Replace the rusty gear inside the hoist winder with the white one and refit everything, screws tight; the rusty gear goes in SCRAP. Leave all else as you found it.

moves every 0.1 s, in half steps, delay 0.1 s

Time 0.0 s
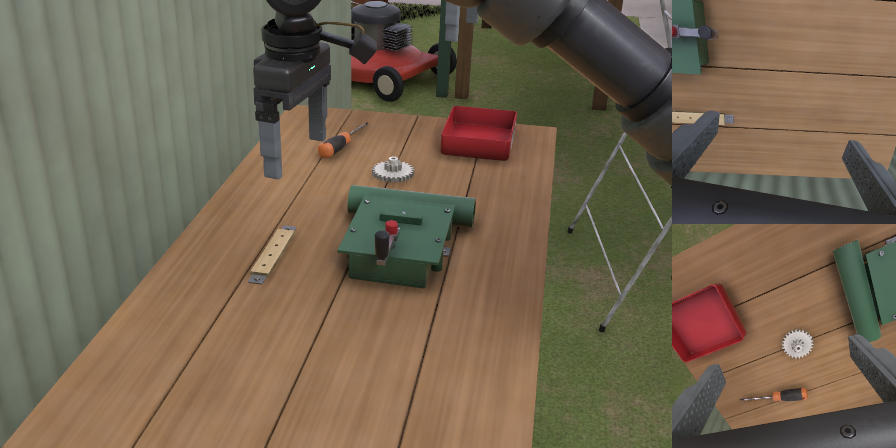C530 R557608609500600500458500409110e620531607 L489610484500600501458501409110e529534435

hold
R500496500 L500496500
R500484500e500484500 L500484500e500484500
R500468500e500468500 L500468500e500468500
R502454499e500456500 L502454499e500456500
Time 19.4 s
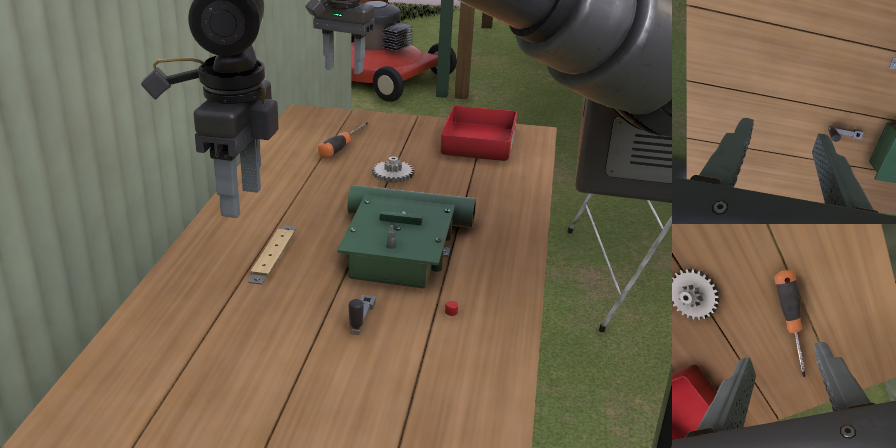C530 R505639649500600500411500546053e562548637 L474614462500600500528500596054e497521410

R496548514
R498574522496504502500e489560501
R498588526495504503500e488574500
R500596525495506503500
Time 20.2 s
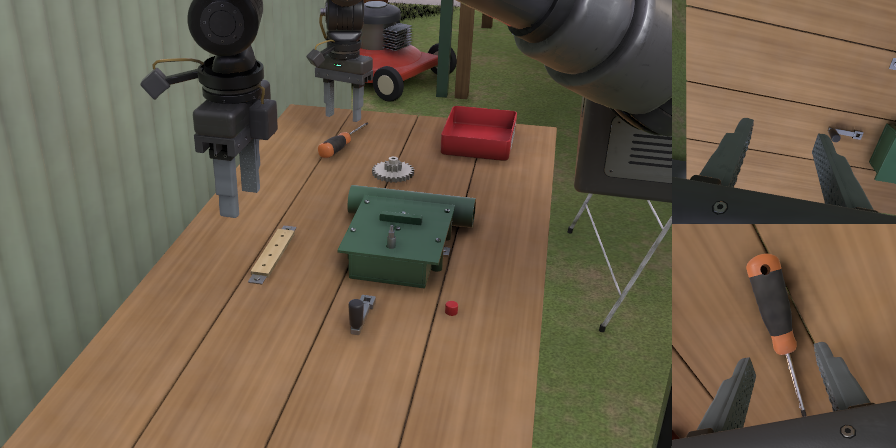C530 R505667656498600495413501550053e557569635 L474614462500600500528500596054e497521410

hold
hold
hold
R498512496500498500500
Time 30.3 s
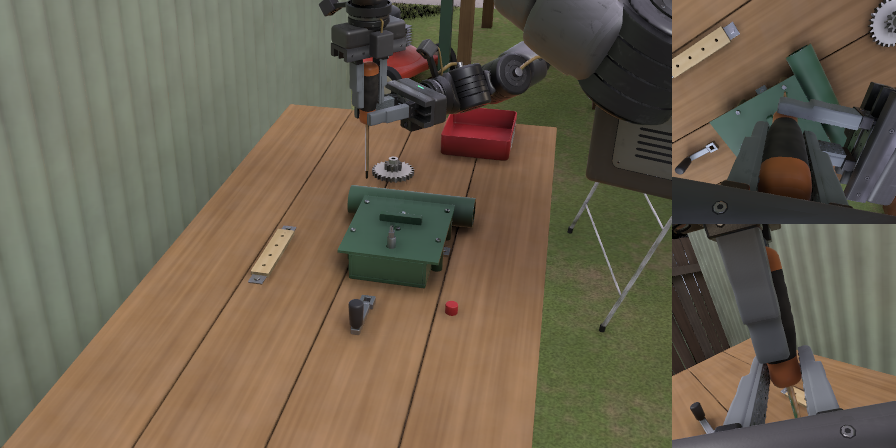C530 R512629564416500446446500584026e623609631 L514624565501600500584500554029e515531506

hold
hold
hold
hold
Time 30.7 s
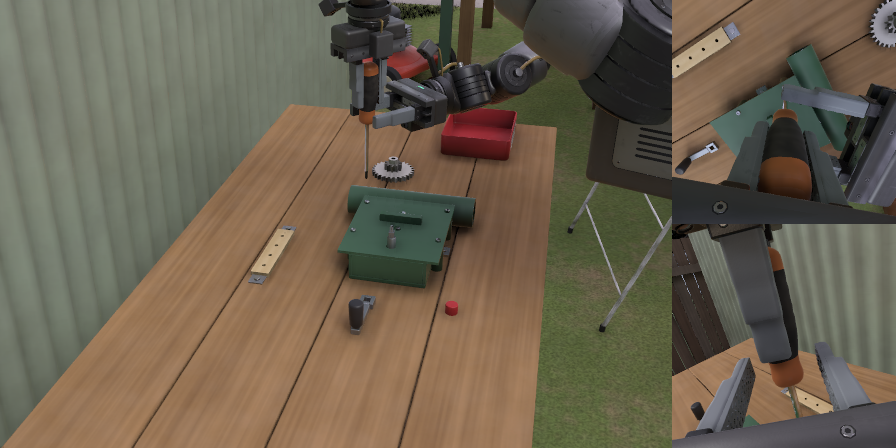C530 R512629564416500446446500584054e623609631 L514624565500600500584500554029e515532506

R509500506
R524500515
R545504528500498500500
R563510536
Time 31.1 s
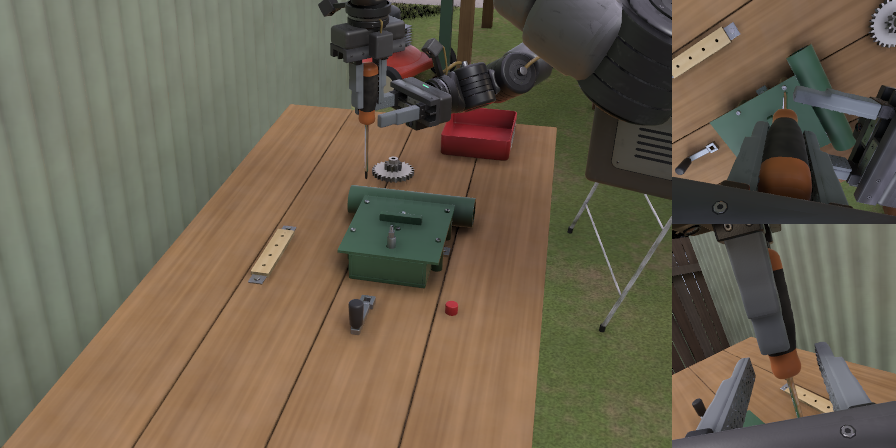C530 R515629566416500446446499584054e626609632 L514624565501600500584500554029e515532506

R571516545
R574516545
R563516539
R547514529
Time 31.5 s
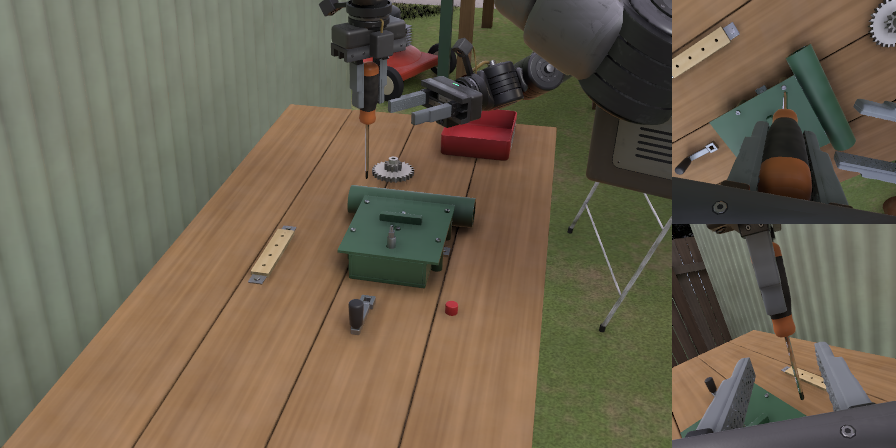C530 R530632575416500445445500584054e640606635 L514624565500600500584500554029e515532506

R528508517
R511504506
hold
hold
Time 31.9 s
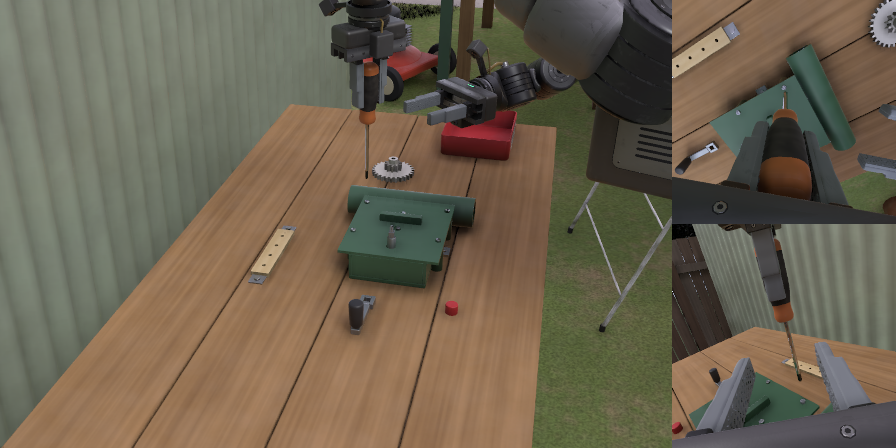C530 R535634579416500445445500584054e647604636 L514624565500600500584500554029e515532506

hold
L501500499500524500500
L501502499500550500500
L500504497500574500500
L499504499500590500500
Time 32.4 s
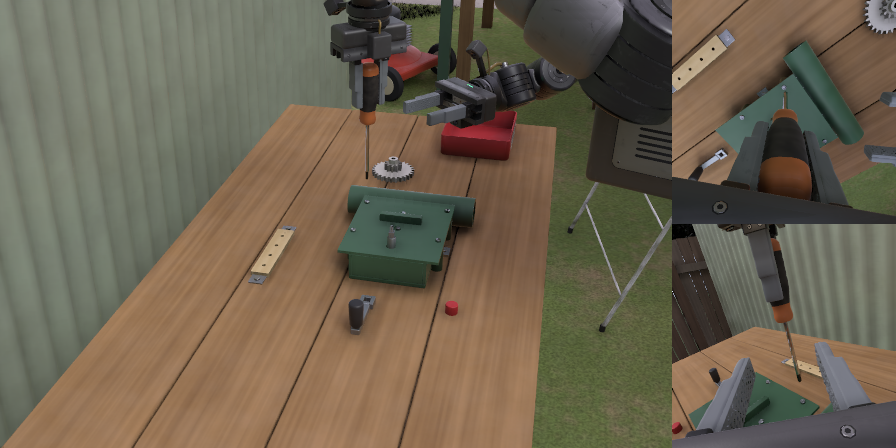C530 R535634579416500445445500584054e647605636 L514624565500600500590500544029e515531506

L500504500499600499500e503500503
L500506500499604499500e497510503
R500500500 L499508499499604499500e497510503
L499506499499602501500e501504504
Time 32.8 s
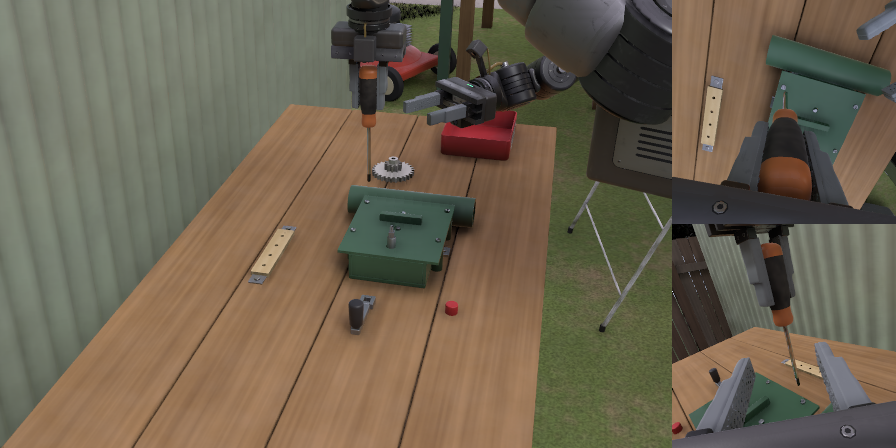C530 R535634579416500445445500584054e647604636 L514626565500600499595499470029e516530507

L501506499499602501500e500506503
L501506499499602501500
L500506500499602499500e501500501
L500504500500598500500
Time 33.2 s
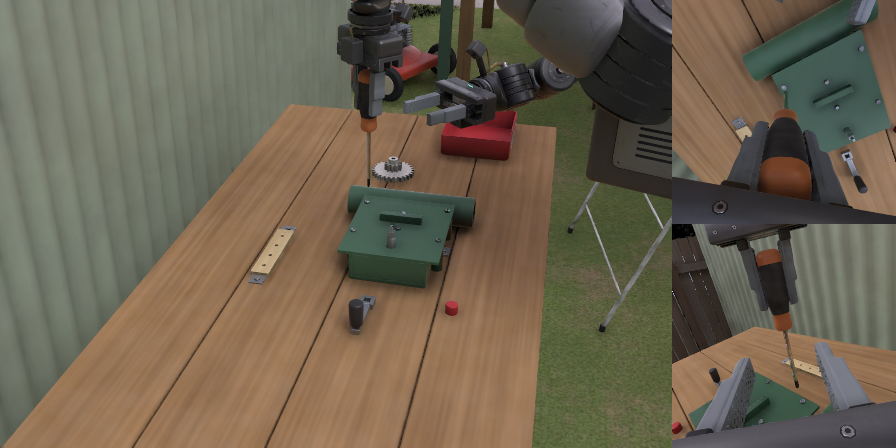C530 R535634579416500445445500584054e647605636 L514628565499600499550499413029e517531508

L499504499500580500500
L499502499499556501500
L500500500500530500500
L500500500500510500500
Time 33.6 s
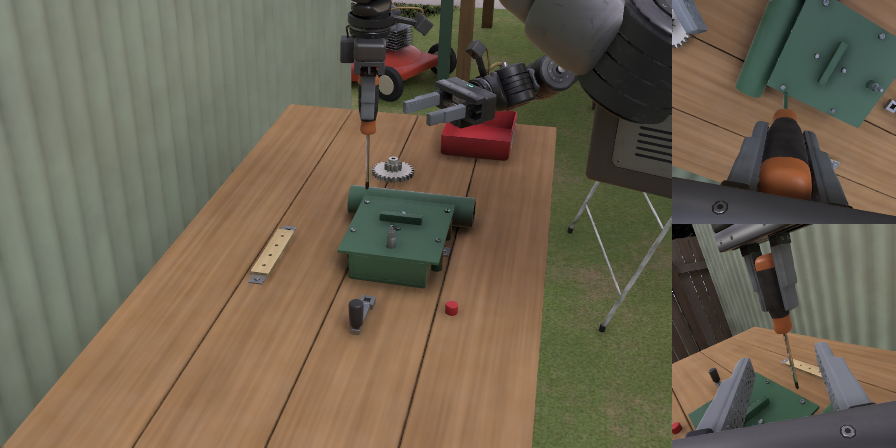C530 R535634579416500445445500584054e647604636 L514628565498600499493499400029e518529508

hold
hold
L501516501501500501500
L503530503
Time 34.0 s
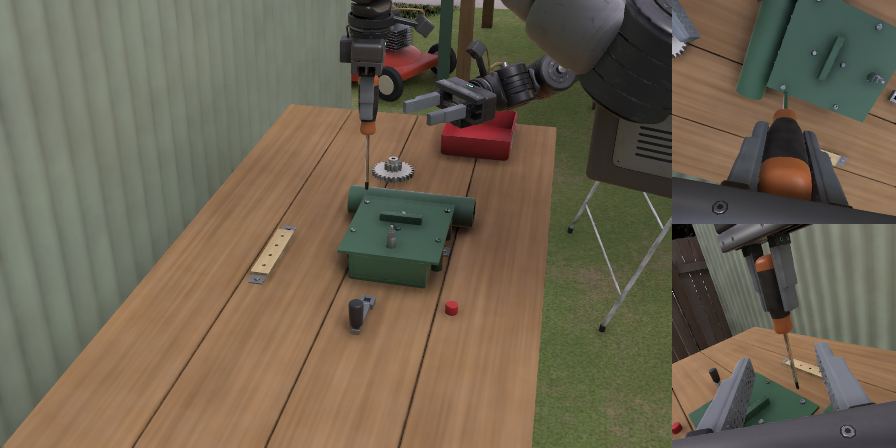C530 R535634579416500445445500584054e647604636 L514629565498600499489499401029e518529508

L501530501
L500520500
L500514500
L501510499
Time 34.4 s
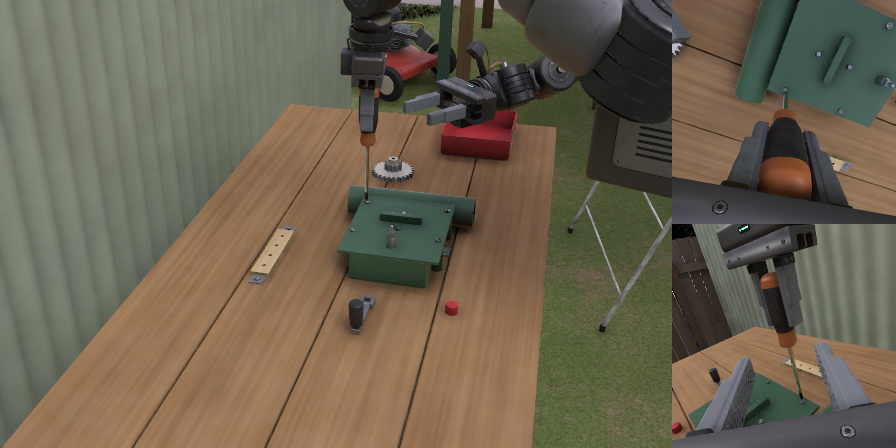C530 R535634579416500445445500584054e647604636 L514634565497600500489500401029e518532510

hold
L500506497500500500500
hold
hold
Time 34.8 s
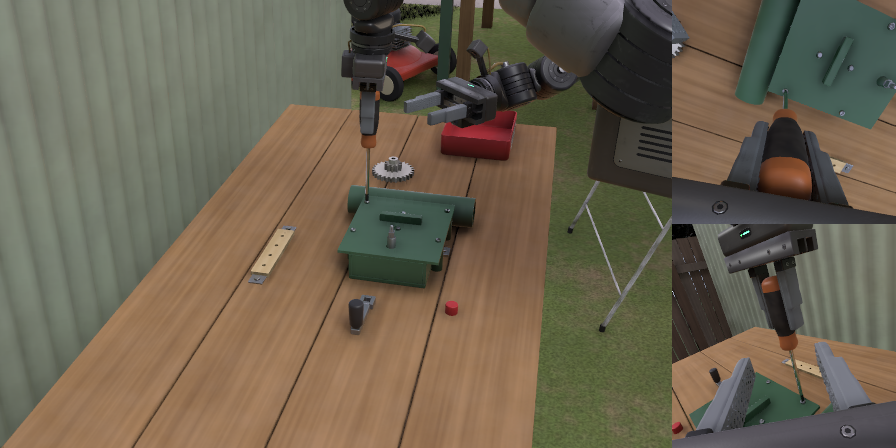C530 R535634579416500445445499584054e647604636 L514635565497600501489500401029e517533509

L500506500500454500500e487524499
L500506500500408500500e479542499
L499506499500386500500
L499506499501386499500
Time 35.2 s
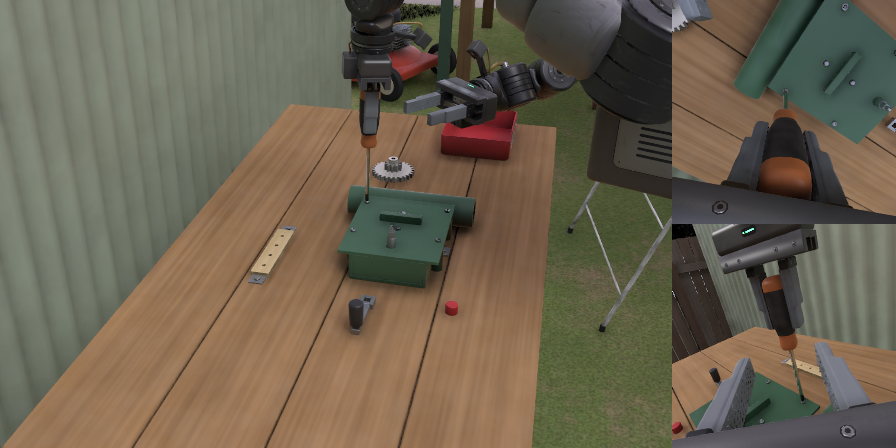C530 R535634578416500445445500584054e647605636 L514635565496600499521500402029e515537509

L500506497501384499500
L501506499501384499500
L501506499501384499500
L501504499501384499500e490524499
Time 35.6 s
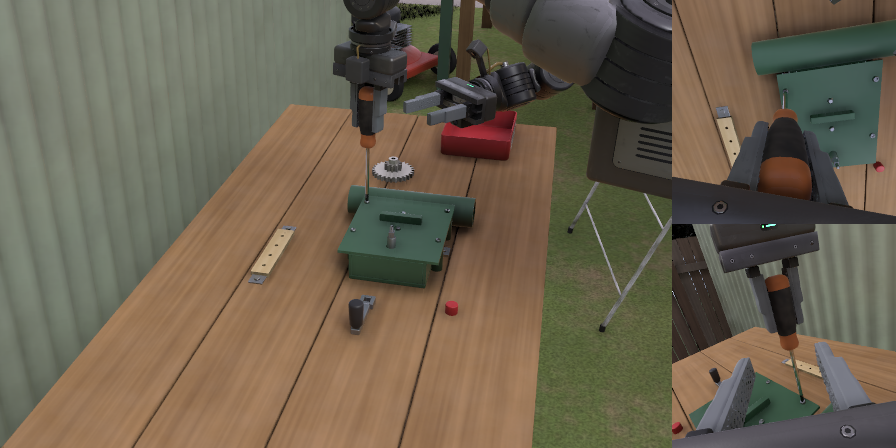C530 R535634578416500445445500584054e647604636 L514635565498600497586501450029e513543509

L501502499501386499500e496506499
L503502500501386499500e496500496
L503502500501384499500e494506497
L501502501501384499500e494500494
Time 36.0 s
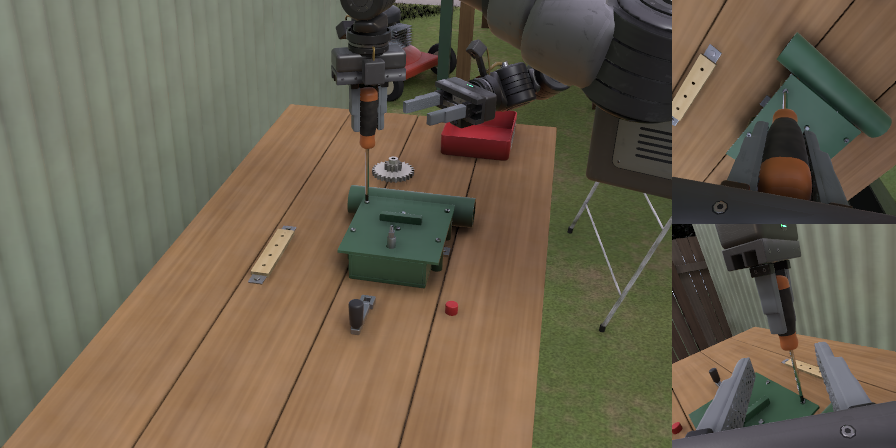C530 R535634579416500445445500584054e647604636 L514635565500600497595501530029e511545509

L501502501501384499500
L501502501501384499500e491506494
L501502501501384499500e491500492
L500502503503386500500e490502490
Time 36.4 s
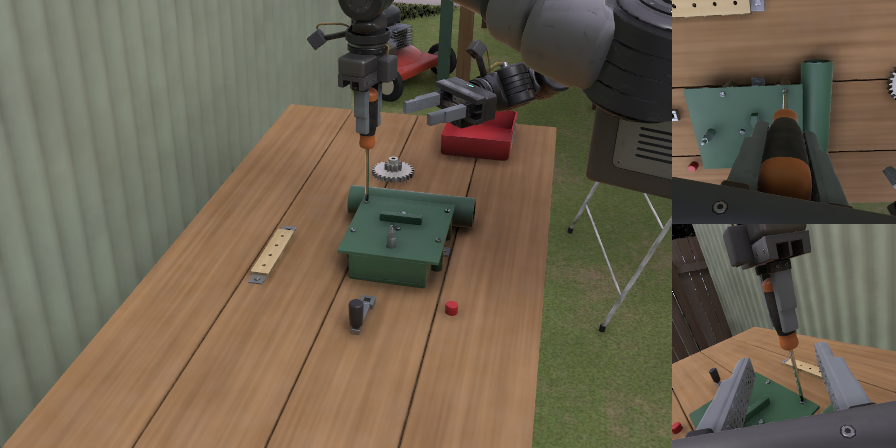C530 R535634579416500445445500584054e647604636 L514635565502600498541501591029e510546508

L500502503501384501500e491504492
L500502503503384500500e493506496
L500502503503386500500e490502490
L499502501503388500500e493500493
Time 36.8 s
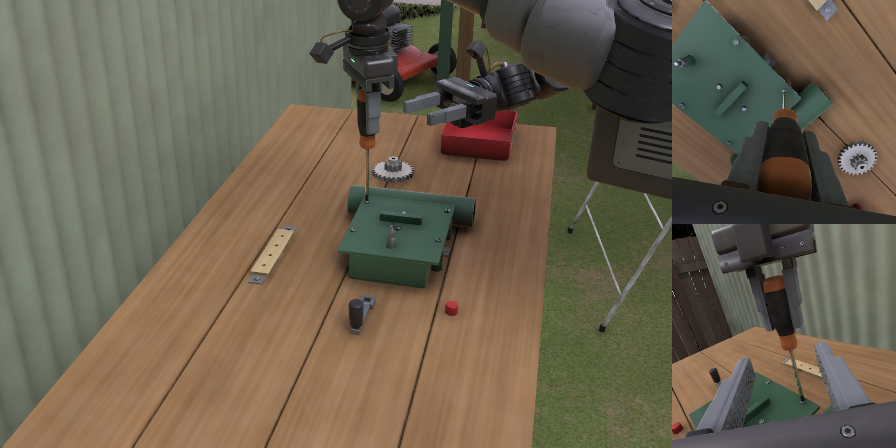C530 R535634579416500445445500584054e647604636 L514635565502600500459501591029e509547507

L497502503503386500500e493502493
L497502503501386501500e497502497
L499502501501386501500e500498500
L499502501501386501500e500500500
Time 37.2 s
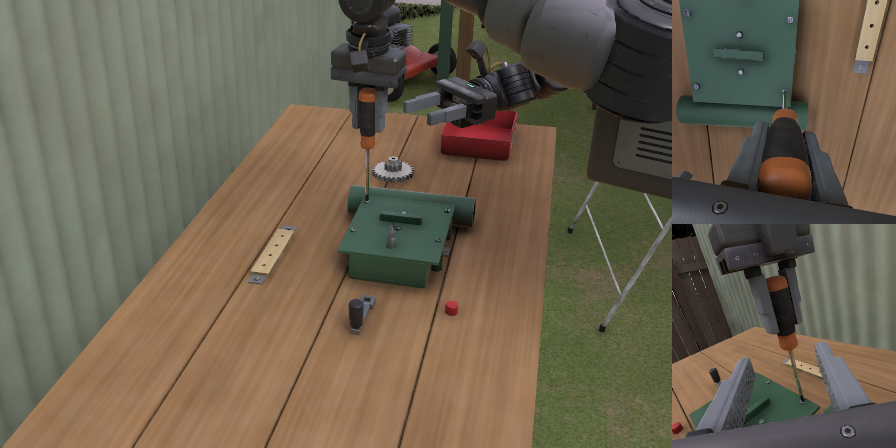C530 R535634578416500445445499584054e647604636 L514635565501600502405500531029e508547506

L497502500501384501500e501500501
L497502500501394501500e501502501
L497496500
L497488500500502500500
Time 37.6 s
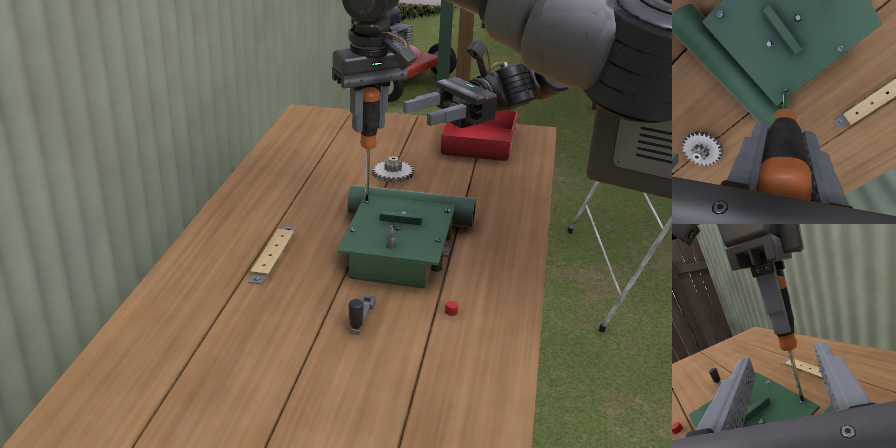C530 R535634579416500445445500584054e647604636 L514635565499600502408500461029e508546506

L499488499500560500500
L501494499500596500500
L503498500500612500500
L501498501500614500500
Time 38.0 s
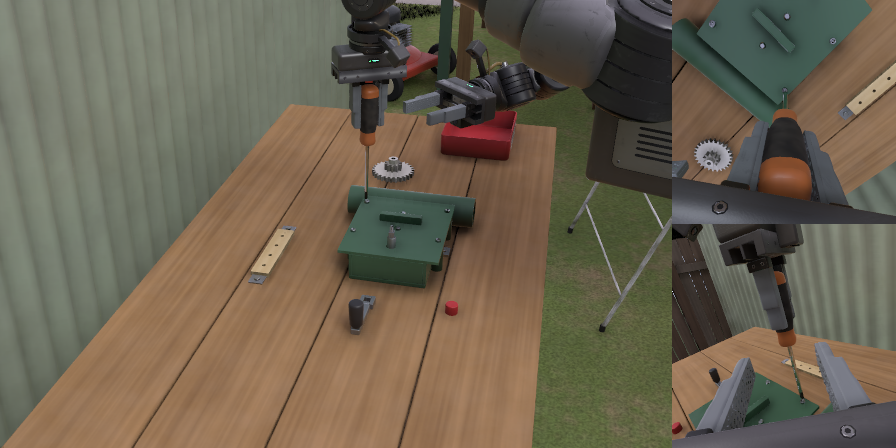C530 R535634579416500445445500584054e647604636 L514633565500600503401500483029e509544506

L500500500500614500500
L501500499500614500500
L501500499500614500500e520470508
L500498497500614500500
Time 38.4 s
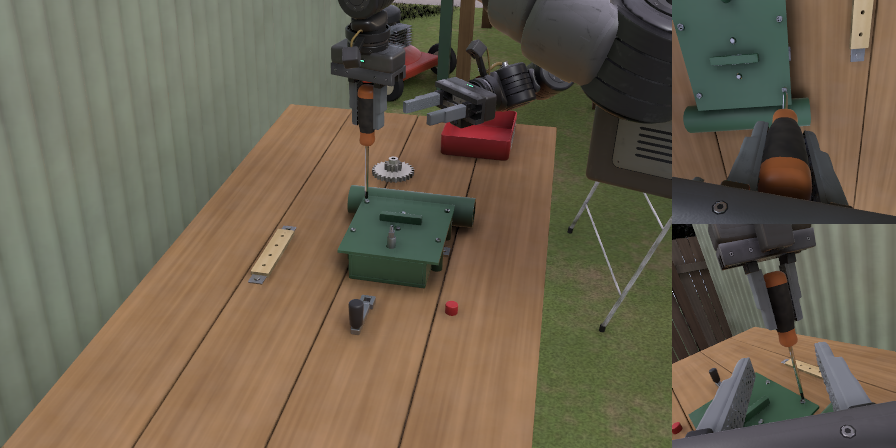C530 R535634579416500445445500584054e647604636 L514634566502600502421500561029e511539506

L500498497500614500500e516482507
L501498499500614500500e507500507
L499498499500614500500e503508506
L499500499500614500500e503506506
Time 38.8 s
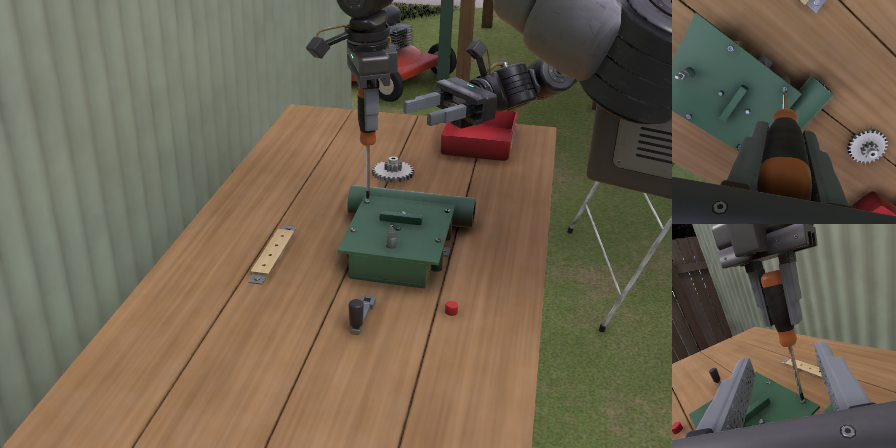C530 R535634579416500445445500584054e647604636 L514633565503600500493500600029e514536508

L499500499500614500500e507500507
L500498500500614500500e507500507
L501500499500614500500e506502506
L500500500500616500500e503502503
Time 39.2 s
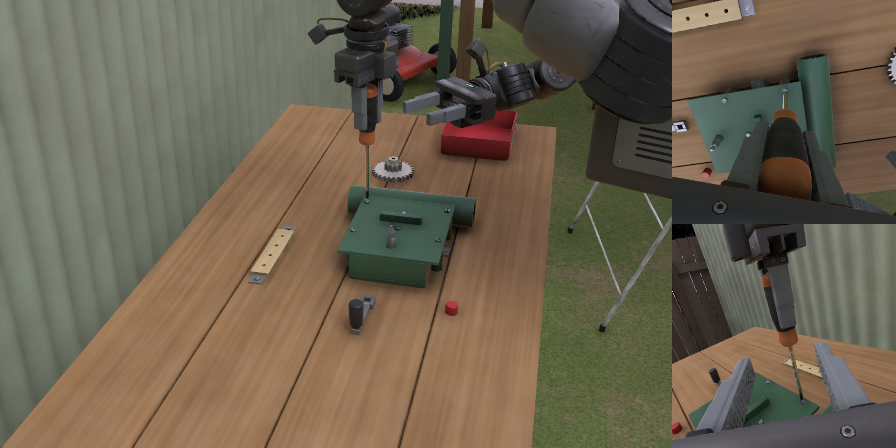C530 R535634579416500445445500584054e647604636 L514633565503600498561500579029e515536509

L499500499500616500500e500506503
L499498499500616500500e501500501
L499498499500614500500e503498503
L500498500500614500500e503494500
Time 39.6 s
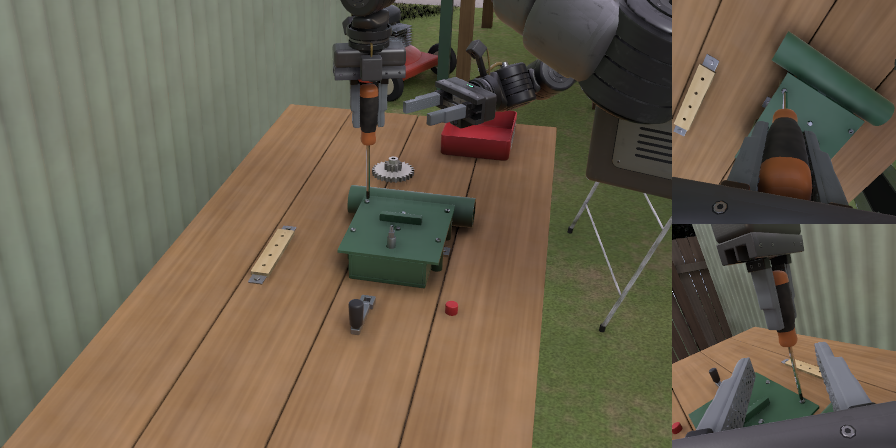C530 R535634579416500445445500584054e647605636 L514633565500600497600500497029e515537509

L500500500500614500500e500498500
L500500500500608500500e496504499
L500506500500568500500
L499512499
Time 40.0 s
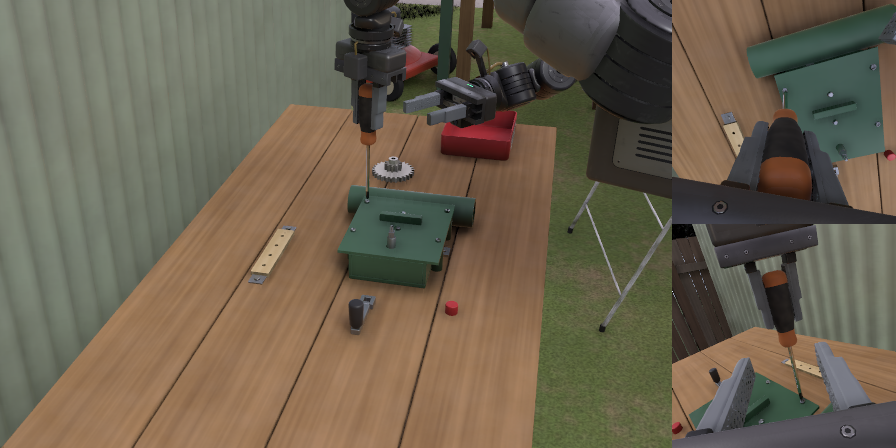C530 R535634579416500445445500584054e647604636 L514633565498600498566500425029e515536509

L499510499500504500500
hold
hold
L501502499500454500500
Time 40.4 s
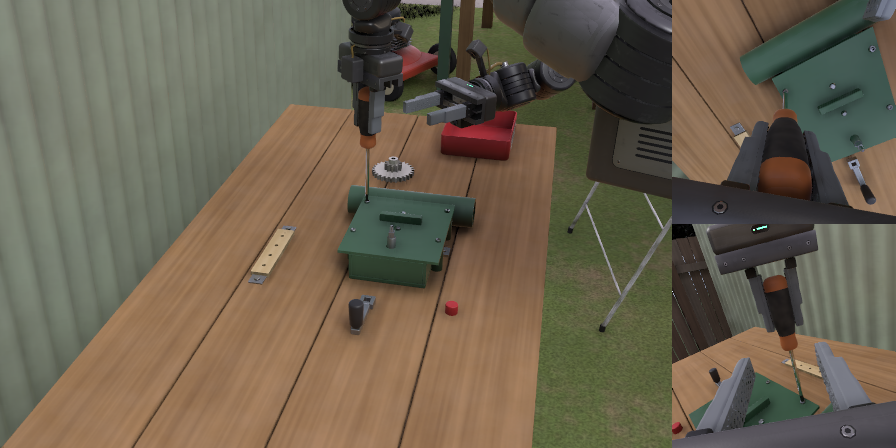C530 R535634579416500445445500584054e647604636 L514635565497600499557500418029e515537509

L501502499500408500500
L500502500500386500500
L500502500501384499500
L501502499501384499500
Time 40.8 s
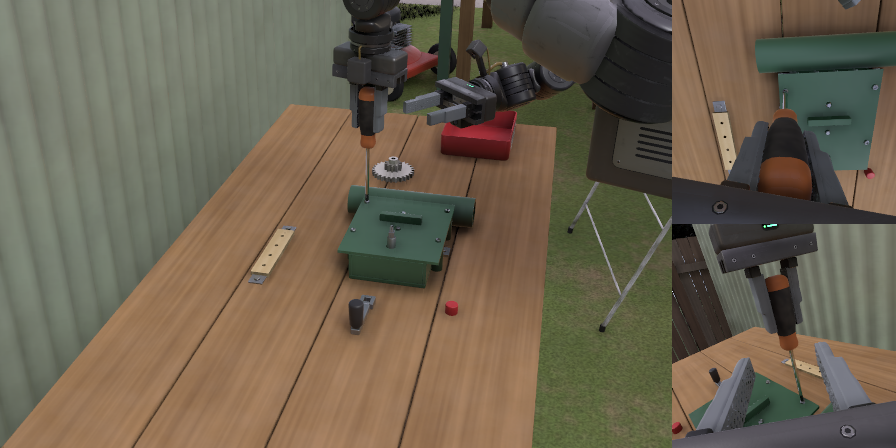C530 R535634579416500445445500584054e647604636 L514635565498600497591500458029e514541509

L501502499501384499500e489522497
L503502500501384499500e493508496
L501502501501384499500e493502493
L501502501500384500500e494504494
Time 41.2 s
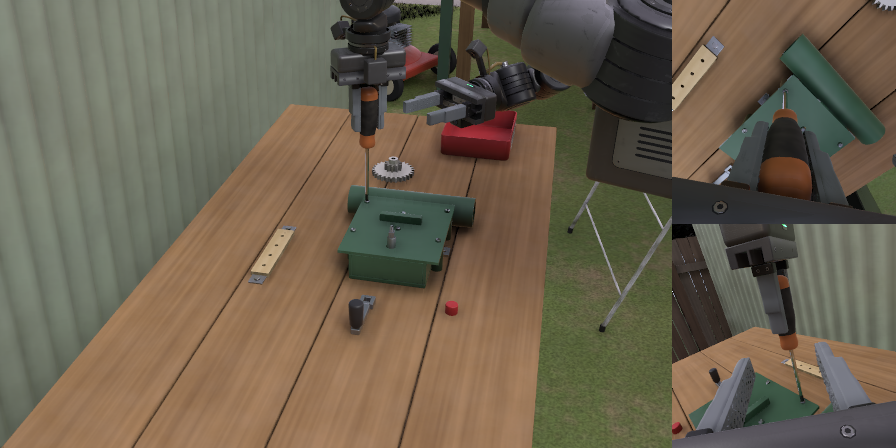C530 R535634579416500445445500584054e647604636 L514635565501600497592500539029e511545509

L501502501501384499500e490508493
L501502501503384500500e490504493
L501502501503384500500e490506493
L500502503503384500500e490508493
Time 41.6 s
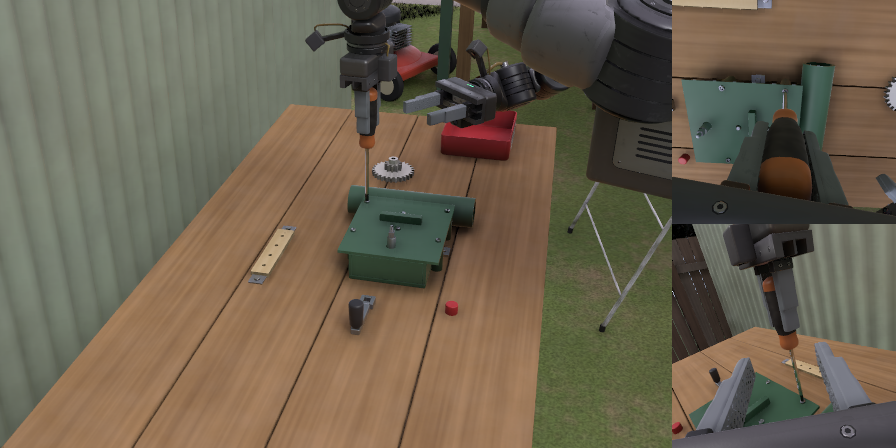C530 R535634579416500445445500584054e647604636 L514635565502600499533501595029e510546507

L500502503503384500500e491506494
L500502503503386500500e491506494
L500502503503384500500e494500494
L499502501503384500500e494502494
